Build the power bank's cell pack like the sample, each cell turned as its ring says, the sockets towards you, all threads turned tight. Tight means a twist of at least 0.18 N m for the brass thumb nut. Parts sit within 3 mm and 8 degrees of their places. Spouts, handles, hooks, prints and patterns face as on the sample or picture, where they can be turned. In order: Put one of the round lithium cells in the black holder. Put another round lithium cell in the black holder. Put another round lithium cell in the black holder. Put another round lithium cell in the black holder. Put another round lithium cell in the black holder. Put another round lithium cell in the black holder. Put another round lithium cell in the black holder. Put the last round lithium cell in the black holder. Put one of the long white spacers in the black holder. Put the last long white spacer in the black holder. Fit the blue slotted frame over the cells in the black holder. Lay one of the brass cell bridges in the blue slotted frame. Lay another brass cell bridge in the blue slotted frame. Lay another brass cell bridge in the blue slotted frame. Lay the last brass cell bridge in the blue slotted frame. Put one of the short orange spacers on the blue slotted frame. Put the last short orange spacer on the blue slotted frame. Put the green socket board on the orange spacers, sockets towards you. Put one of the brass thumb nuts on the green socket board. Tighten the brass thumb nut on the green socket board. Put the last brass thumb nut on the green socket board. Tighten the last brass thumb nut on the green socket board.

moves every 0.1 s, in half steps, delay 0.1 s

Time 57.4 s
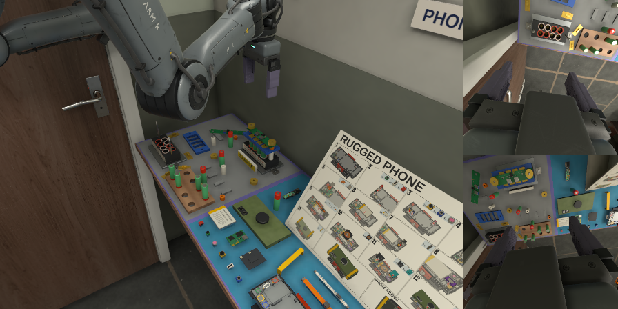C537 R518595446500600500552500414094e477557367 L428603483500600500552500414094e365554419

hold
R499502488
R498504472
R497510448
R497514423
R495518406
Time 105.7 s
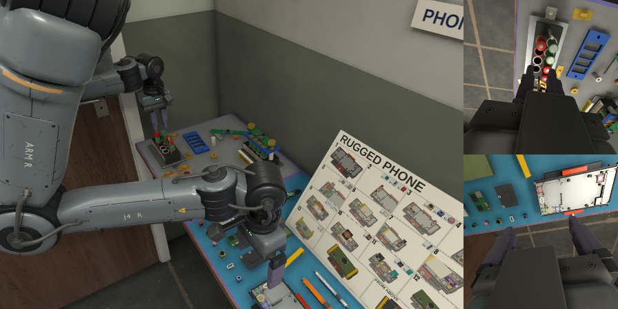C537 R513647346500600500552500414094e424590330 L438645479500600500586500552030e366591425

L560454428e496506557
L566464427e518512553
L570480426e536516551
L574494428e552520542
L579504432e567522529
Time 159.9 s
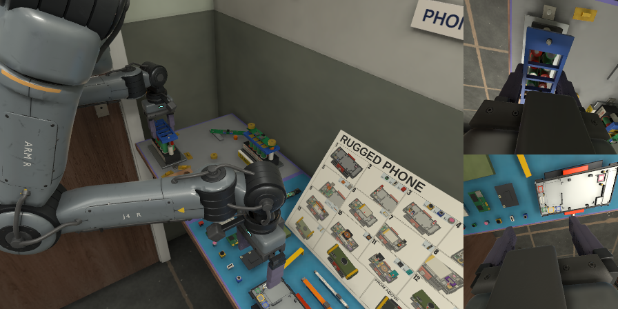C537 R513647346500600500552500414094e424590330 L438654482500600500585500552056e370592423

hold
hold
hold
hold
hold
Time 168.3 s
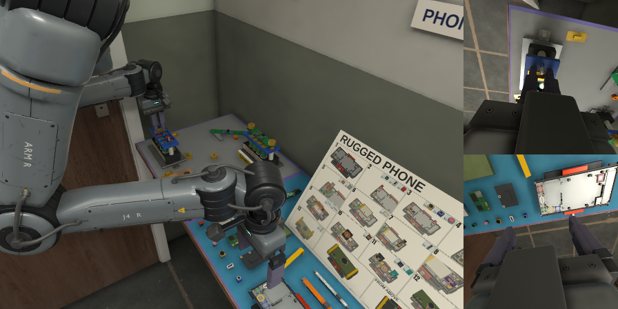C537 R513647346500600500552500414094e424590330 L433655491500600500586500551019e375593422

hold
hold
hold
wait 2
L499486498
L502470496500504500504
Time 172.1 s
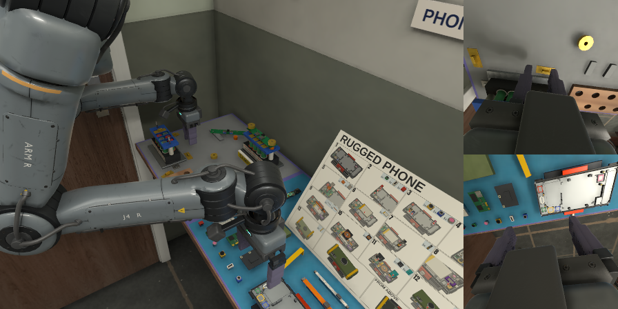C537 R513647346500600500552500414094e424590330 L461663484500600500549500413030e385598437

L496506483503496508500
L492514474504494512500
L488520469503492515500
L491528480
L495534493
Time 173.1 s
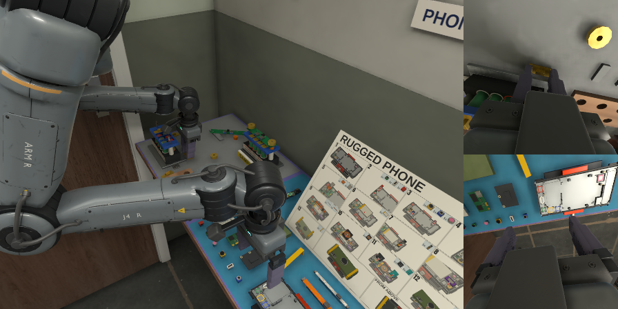C537 R513647346500600500552500414094e424590330 L459673478490599502553507415030e382597445

L500500500500500500481
hold
hold
hold
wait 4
L500482500500498500500
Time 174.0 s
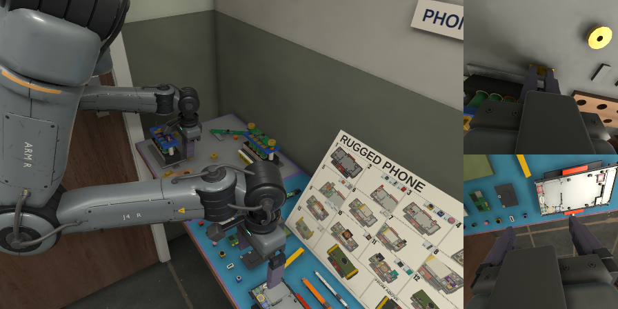C537 R513647346500600500552500414094e424590330 L459673478490599502553507415015e382597445

L498464501500496500500
L494452509499486498500
L491446519500472497500
L489446522500466497500
L487450524500464497500
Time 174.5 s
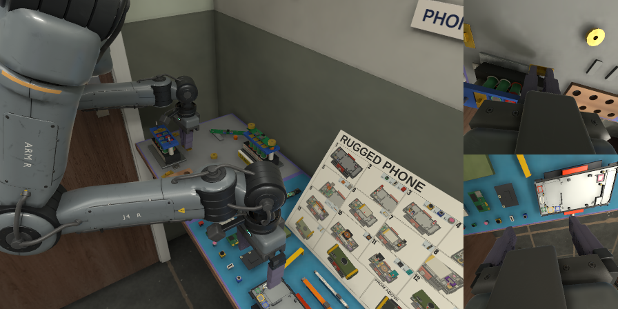C537 R513647346500600500552500414094e424590330 L458663480491600501562506422015e381597440

L486454522502464496500
L487460519502464496500
L485470518500464497500
L487478516500466497500
L488486514502466496500
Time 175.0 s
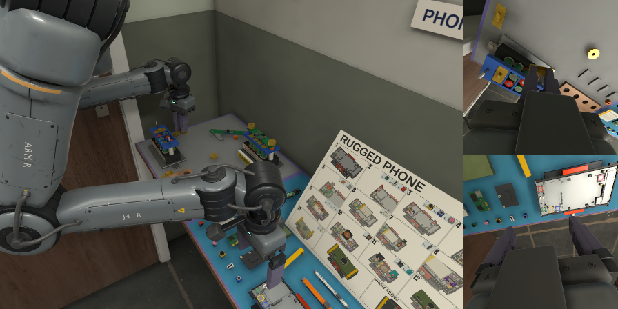C537 R513647346500600500552500414094e424590330 L454651485495600499585504448015e381597435

L484492512502464496500
L481496508503464498500
L482496503503464498500
L482494503503464498500
L481494501503466498500
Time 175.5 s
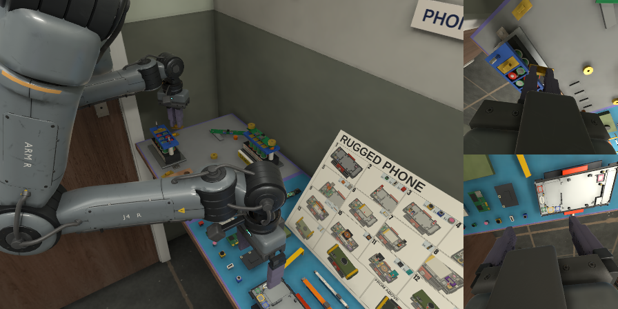C537 R513647346500600500552500414094e424590330 L449649488498600501598502481015e378596433

L482496498503466498500
L479496495503464498500
L479496495505464497500
L478498493505466497500
L479500491504466499500
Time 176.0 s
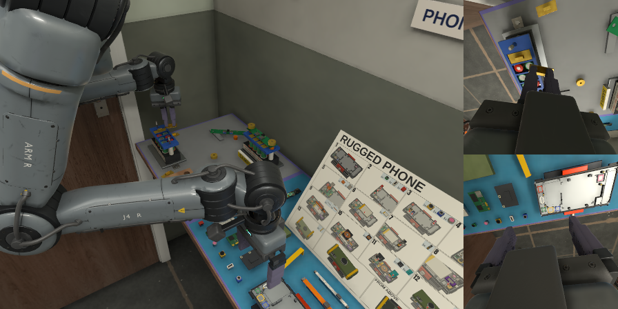C537 R513647346500600500552500414094e424590330 L444648487500600504599499515015e371594432

L478500489503464500500
L478500489503466498500
L479504488503470498500
L486510490503478500500
L493514497503488500500
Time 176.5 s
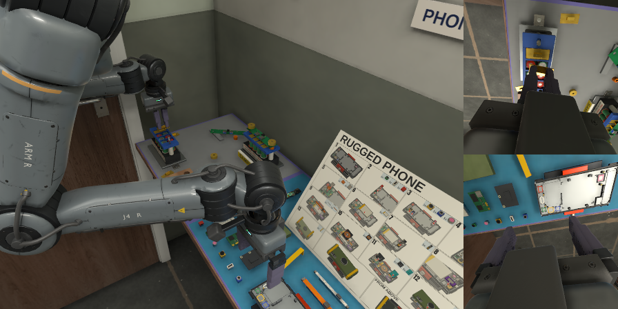C537 R513647346500600500552500414094e424590330 L438648484500600507589497546015e362591432

L497510500500494500500
hold
hold
hold
L500510500
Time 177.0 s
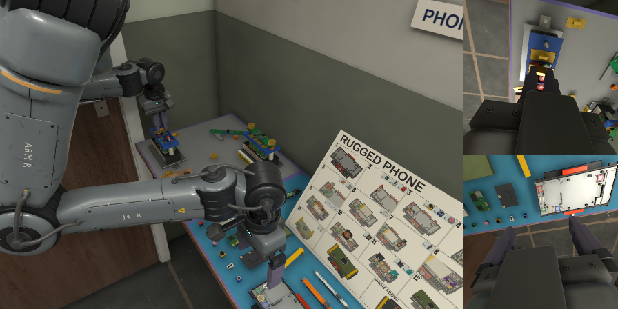C537 R513647346500600500552500414094e424590330 L437650484499600508586497552015e361590432

L499520498
L499520498
L500516500
hold
L500504500
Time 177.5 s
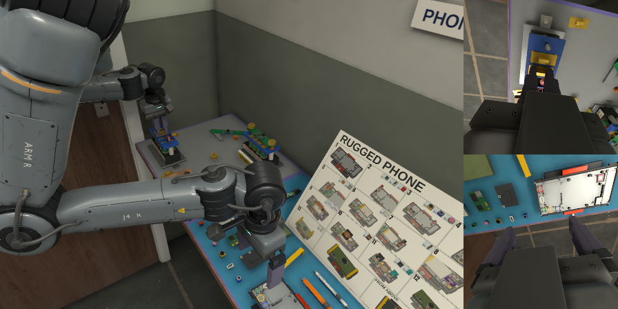C537 R513647346500600500552500414094e424590330 L437654484499600508586497551016e362591431

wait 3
L499504498500500500510
L499504498500500500508
hold
L500504500
hold
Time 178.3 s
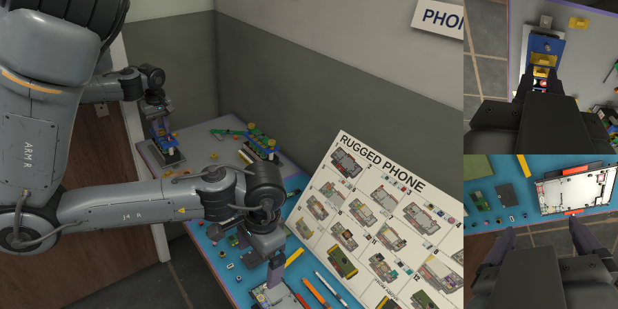C537 R513647346500600500552500414094e424590330 L437654484499600508586497551025e362591431

hold
hold
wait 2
L500486500
L502474503500500500507
L515474524497498500500
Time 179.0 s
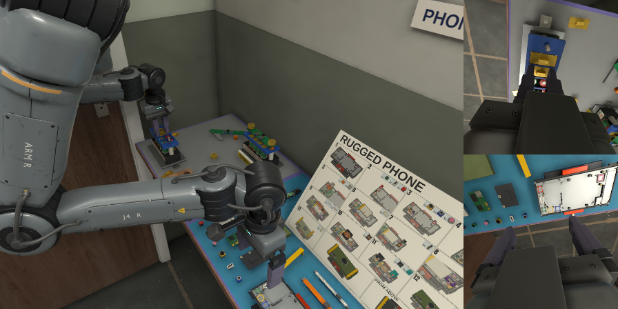C537 R513647346500600500552500414094e424590330 L437653484499600508586496551023e362591431

L528480546494496499500
L533492565494496499500
L523506577494496499500
L508526577494496499500
L497544568496496501500
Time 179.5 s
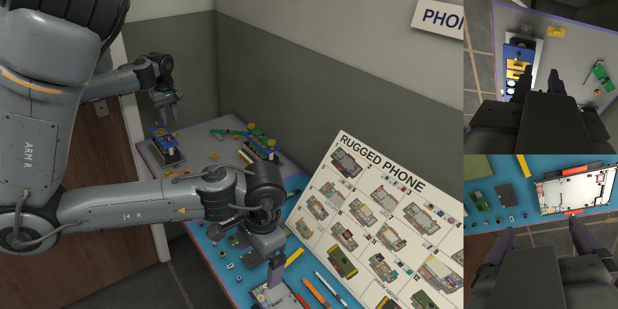C537 R513647346500600500552500414094e424590330 L443650498500600504584498554030e377596434

L490558551496496501500
L488560535
L492548523
L493532515500500500500
L496516508
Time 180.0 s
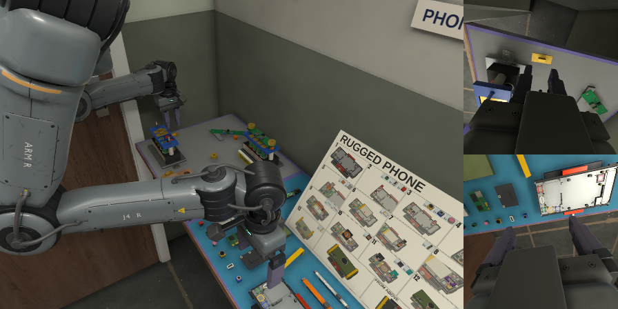C537 R513647346500600500552500414094e424590330 L441664511500600500583500556030e391598436

hold
hold
L500508500500498500500
L500520500
L500526500500498500500
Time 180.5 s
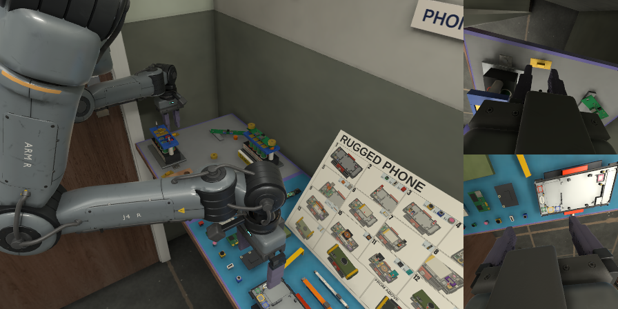C537 R513647346500600500552500414094e424590330 L440667512500600500582500557030e393598437

L500530500
L500528500
L500522500
L500512500
hold
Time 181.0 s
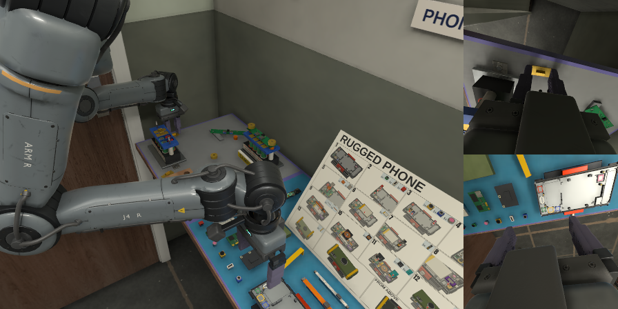C537 R513647346500600500552500414094e424590330 L440674512500600499582500557030e396598437

hold
L500498500500500500481
hold
hold
hold
hold
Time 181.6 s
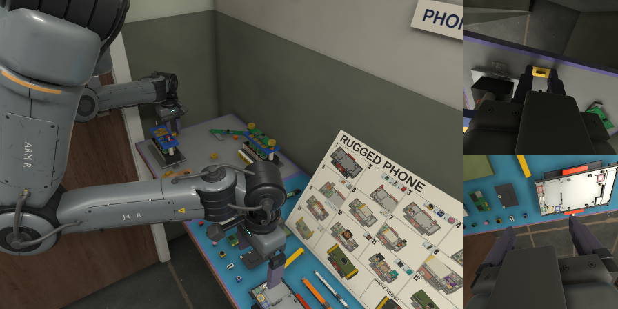C537 R513647346500600500552500414094e424590330 L440674511500600499582500557021e396598437

hold
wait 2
L500484500
L499462498
L499436488
L500416476500502500500
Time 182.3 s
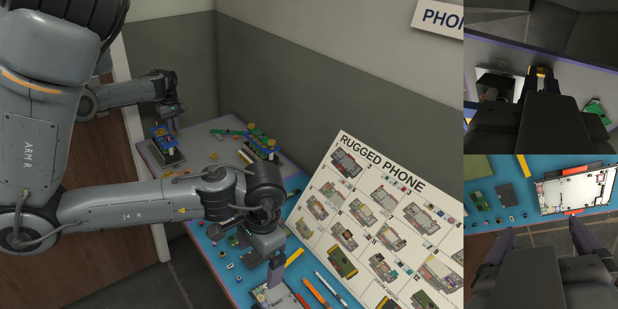C537 R513647346500600500552500414094e424590330 L440670511500600500582500558015e394598436

L499408461
L499412450500504500500e445492488
L499432430498504501500e443488479
L498456411498506501500e437482473
L498488404497506500500e438480471
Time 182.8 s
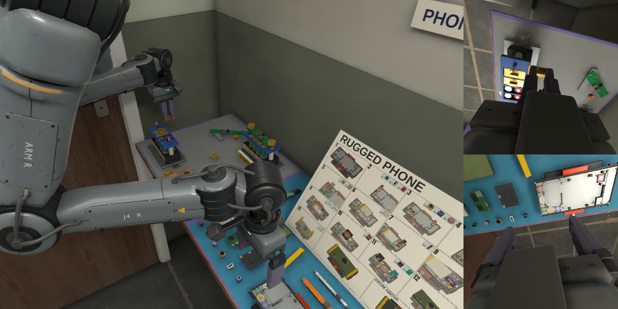C537 R513647346500600500552500414094e424590330 L440647499500600500583500555015e379596433

L499514408497506500500e444480473
L501524436e463484479
L501522463500502500500
L500514486
hold
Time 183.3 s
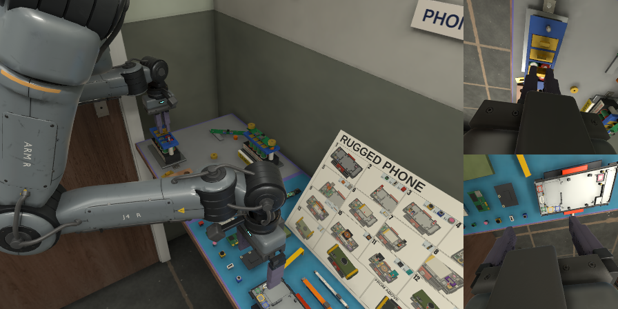C537 R513647346500600500552500414094e424590330 L440649479500600500586500552015e367592428

L500500500
hold
L500502500
L500510500
L500520500
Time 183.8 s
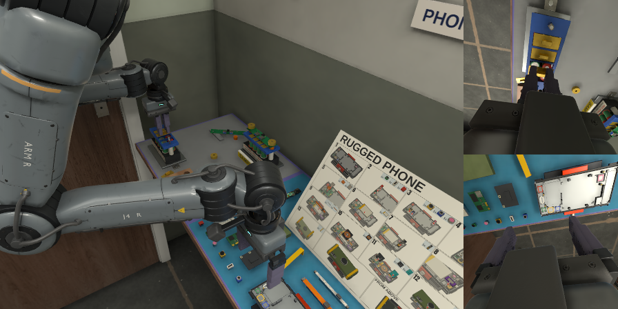C537 R513647346500600500552500414094e424590330 L440650479500600500586500552015e366591427

L500520500
L500516500
L500508500
hold
hold
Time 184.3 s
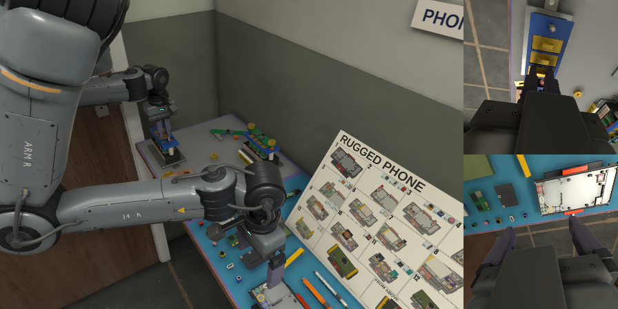C537 R513647346500600500552500414094e424590330 L440655478500600500586500552015e368592426

L500502500
L500502500500500500510
L500500500500500500508
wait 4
L500484500
L500468497500504500494
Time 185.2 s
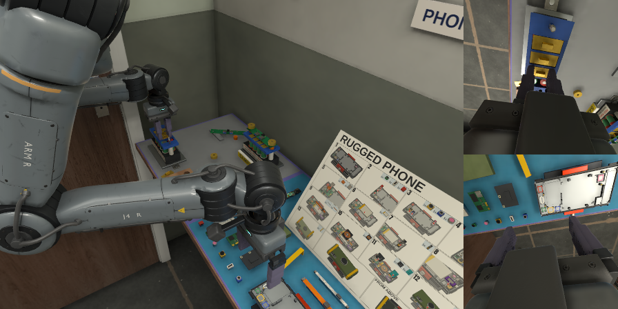C537 R513647346500600500552500414094e424590330 L440655478500600500586500552023e368592426

L502466489500516500500
L503472480500526500497
L504478478500532500500
L505482477500536500500
L505488477500536500500
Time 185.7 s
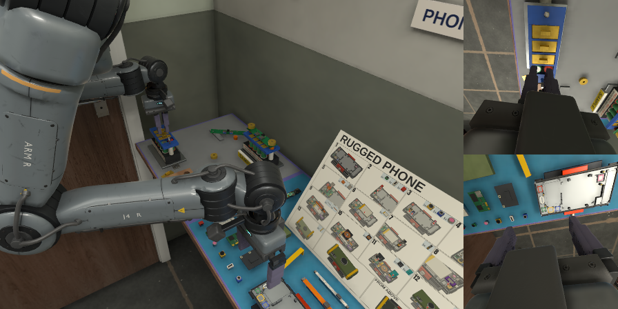C537 R513647346500600500552500414094e424590330 L441647475500600500593500536014e363590429

L505490477500534500500
L506494474500534500500
L505498477499536498500
L505500477499536498500
L504502475498534501500
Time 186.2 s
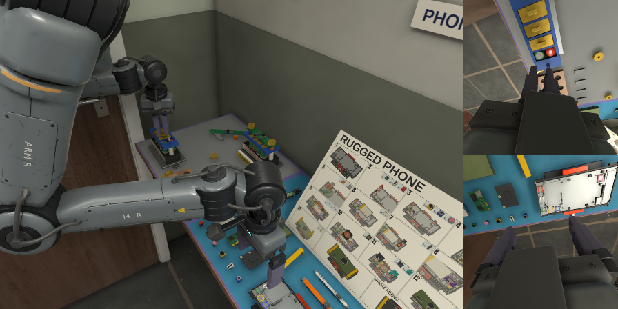C537 R513647346500600500552500414094e424590330 L442644468500600500600500501014e360589429

L504504475500534500500
L505506477500534500500
L504510475500534500500
L505512477500536500500
L505514477500536500500
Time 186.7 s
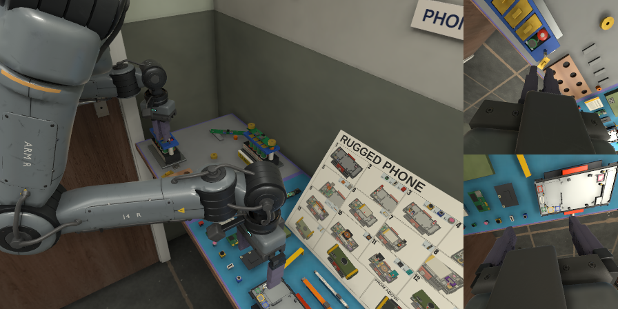C537 R513647346500600500552500414094e424590330 L443646461500600500595500468014e358588431

L507518475500534500500
L505526477500534500500
L504536478500534500500
L503554483500524500500
L503568490499512498500
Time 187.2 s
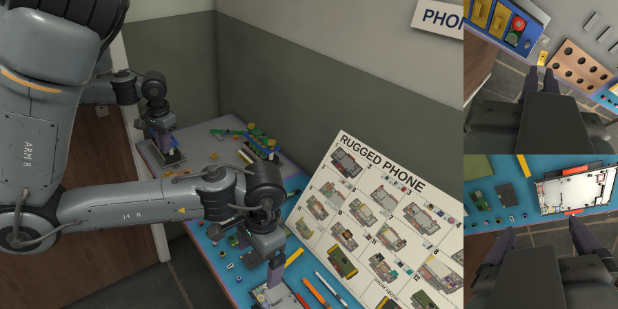C537 R513647346500600500552500414094e424590330 L445653455500600501579501438014e357588435

L502560496
L500540497500502500500
L500520500
hold
hold
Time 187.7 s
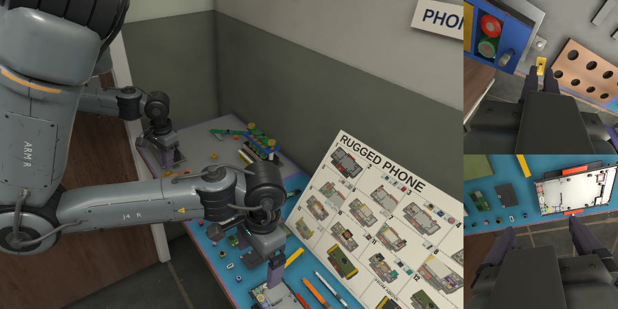C537 R513647346500600500552500414094e424590330 L445666453500600500575500433014e359590438

hold
L501508502
L503518505
L503526505
L501530502
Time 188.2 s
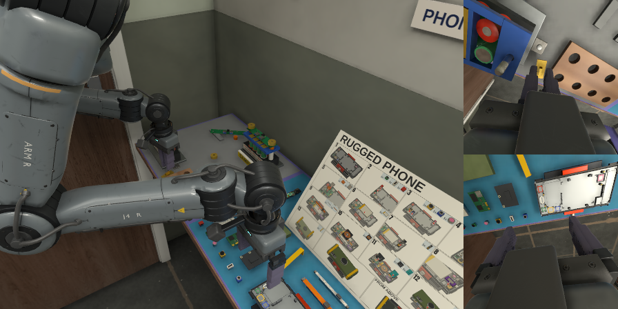C537 R513647346500600500552500414094e424590330 L446669454500600500575500434014e360590437

L500528500
L500524500
L500514500
hold
hold
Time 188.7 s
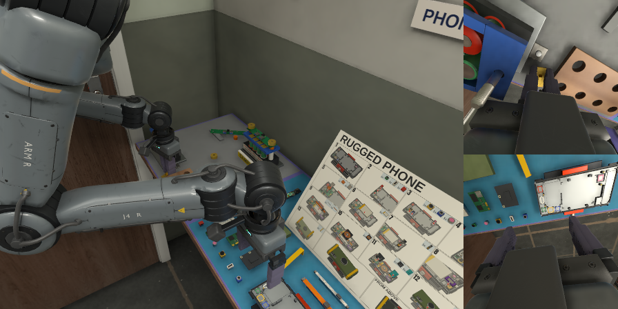C537 R513647346500600500552500414094e424590330 L446675454500600500575500434014e361591438

L500500500500498500492
hold
hold
hold
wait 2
L500482500500500500497
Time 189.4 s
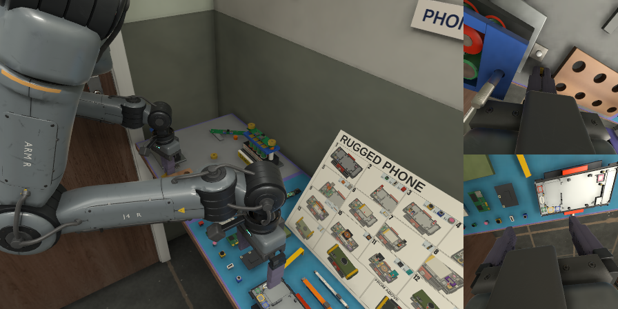C537 R513647346500600500552500414094e424590330 L446675454500600500575500434005e361591438

L500460500
L498434501500502500500
L499414506500502500507
L500404517500506500500
L499404530498514501500
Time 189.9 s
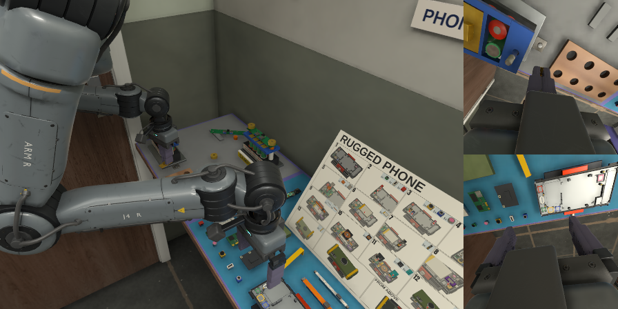C537 R513647346500600500552500414094e424590330 L446661455500600500575500434005e358589436

L500424549500522500500
L500452566501528502500e549512448
L498486577501532502500e559516463
L499512572500530500500
L498530543500518500500
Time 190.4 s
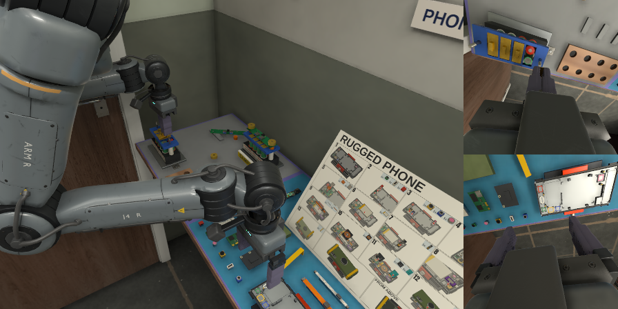C537 R513647346500600500552500414094e424590330 L445644469500600500558500419005e368591422

L499536516
L500524503
hold
hold
hold
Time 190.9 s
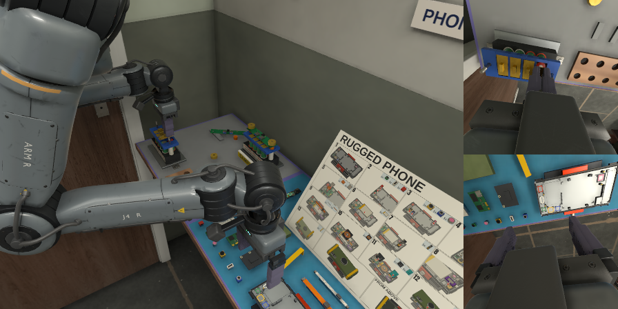C537 R513647346500600500552500414094e424590330 L445650475500600500552500414005e372592423

L499510498
L499520498
L500522500
L501516502502502499500
L500508500
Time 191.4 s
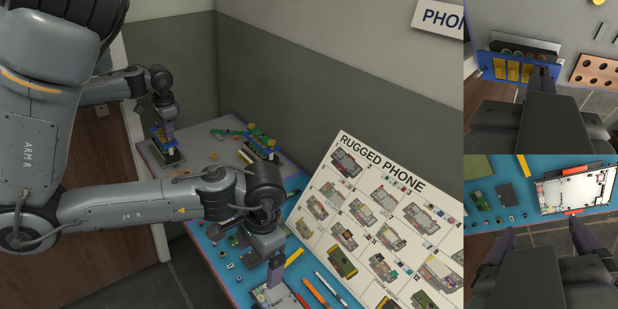C537 R513647346500600500552500414094e424590330 L445654475500600500552500414005e371592424

L499502498500500500500
hold
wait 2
L501500502500500500510
L501500502500500500508
L500500500
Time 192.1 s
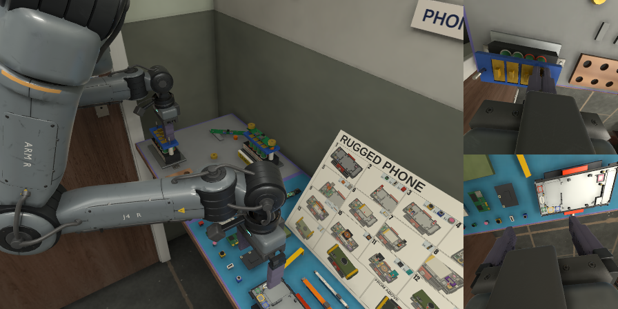C537 R513647346500600500552500414094e424590330 L445655475500600500551500414005e370592425

hold
hold
hold
hold
hold
L500484500
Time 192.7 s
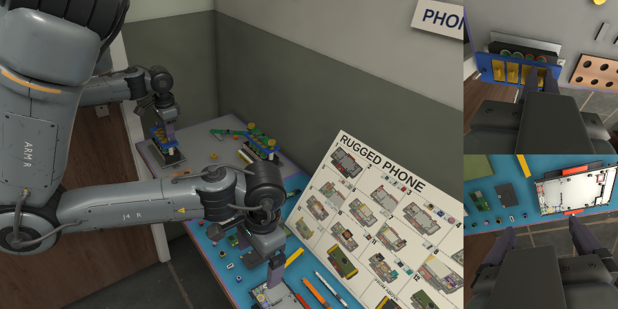C537 R513647346500600500552500414094e424590330 L445655475500600500551500414013e370592425

L503468500
L513456505500494500500
L526454513500486500500
L546480524500476500500
L560512533500468500500
